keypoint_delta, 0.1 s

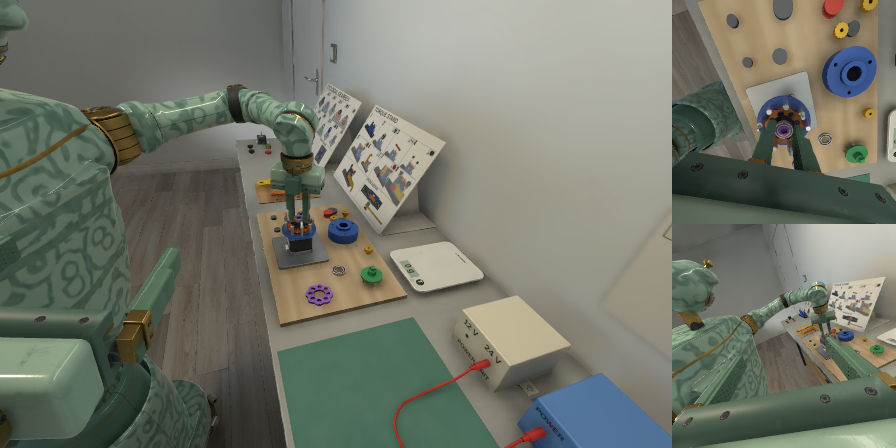R -189 166 186, -11 8 99, 99 13 10, 110. L -70 383 614, 0 100 1, 98 0 -19, 23. Camera 1322, 3 55 84, 100 -5 0

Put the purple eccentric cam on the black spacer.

R500500500 L500503499490499502510499498
